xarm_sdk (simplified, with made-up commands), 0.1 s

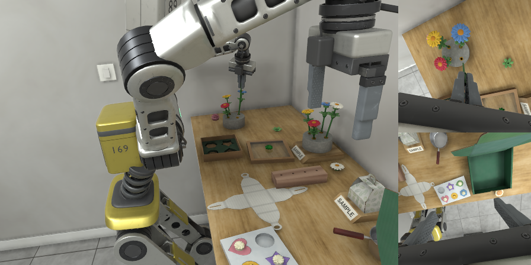R 323 -461 1243, 0 0 -100, 0 -100 0, 110. L 428 429 1029, 2 26 -97, 77 -62 -15, 4. Base. Camera 80 -827 1418, 9 90 -43, 99 -14 -9
right.set_servo_cartesian([322.9, -460.9, 1243.4, -180.0, 0.0, 0.0])
right.set_gripper_position(850)
left.set_servo_cartesian([428.2, 428.6, 1029.1, -171.2, -12.1, 49.4])
left.set_gripper_position(31)
base.move(0.0, 0.0, 0.0)

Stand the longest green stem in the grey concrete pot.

right.set_servo_cartesian([323.1, -461.3, 1243.2, -180.0, 0.0, 0.0])
left.set_servo_cartesian([426.4, 439.6, 1026.1, -170.9, -12.7, 49.4])
left.set_gripper_position(0)
